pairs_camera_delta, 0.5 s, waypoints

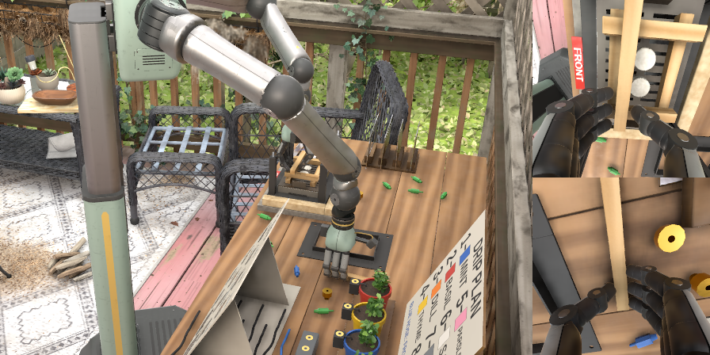R 196 252 1851, -2 88 47, -39 42 -82, 12, tips 0 -15 144, 23 14 146, 0 15 146, -23 14 146. L 92 -42 2190, -2 88 47, 96 15 -24, 21, tips 0 21 145, 23 -18 146, 0 -18 147, -23 -19 146. Base. Camera 1113, 2 -88 -47

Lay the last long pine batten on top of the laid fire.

R: position x=+0 y=-30 z=-14 rotation rx=+0.0 ry=+0.4 rz=+0.2 grip=-12 thumb thumb_x=+0 thumb_y=+13 thumb_z=-5 index index_x=+0 index_y=-9 index_z=-3 middle middle_x=+0 middle_y=-6 middle_z=-2 ring ring_x=+0 ring_y=-8 ring_z=-3 | L: position x=+0 y=-4 z=-1 grip=+3 thumb thumb_x=+0 thumb_y=+1 thumb_z=+0 index index_x=+0 index_y=-2 index_z=+0 middle middle_x=+0 middle_y=-2 middle_z=+0 ring ring_x=+0 ring_y=-1 ring_z=+0 | base forward=+0 left=+0 turn_left=+0.0
